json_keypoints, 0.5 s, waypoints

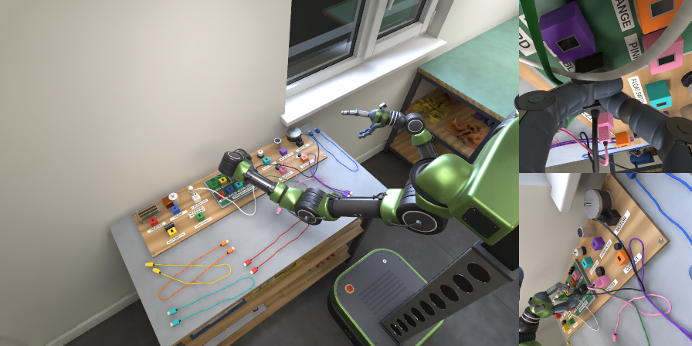R 562 -70 1025, 69 37 -62, -44 -46 -77, 126, tips 0 -75 145, 12 74 146, -12 74 146. L 700 360 870, -7 -45 -89, 89 -42 15, 0, tips 0 3 142, 12 4 141, -12 -19 148. Base. Camera -48 812 1995, 51 -33 -79, -56 -83 -2
{"right": {"points": [478.9, -114.4, 1099.1, 593.8, -35.6, 1081.0, 529.7, -103.4, 968.6], "thumb": [0.0, -75.3, 145.3], "index": [11.5, 73.8, 146.4], "middle": [-11.5, 74.1, 146.4]}, "left": {"points": [708.3, 414.1, 976.7, 709.3, 355.6, 871.5, 691.4, 364.1, 868.5], "thumb": [0.0, 3.3, 141.6], "index": [11.5, 3.9, 140.7], "middle": [-11.5, -19.3, 148.1]}, "base": [0.0, 0.0, 0.000]}

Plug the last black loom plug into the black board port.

{"right": {"points": [479.6, -115.2, 1098.7, 594.5, -36.4, 1080.6, 530.3, -104.1, 968.2], "thumb": [0.0, -75.1, 145.1], "index": [11.5, 73.8, 146.5], "middle": [-11.5, 73.6, 146.6]}, "left": {"points": [712.9, 398.2, 972.1, 709.8, 352.7, 860.7, 691.9, 361.4, 859.4], "thumb": [0.0, -26.2, 119.0], "index": [11.5, 19.9, 130.7], "middle": [-11.5, 19.4, 128.1]}}
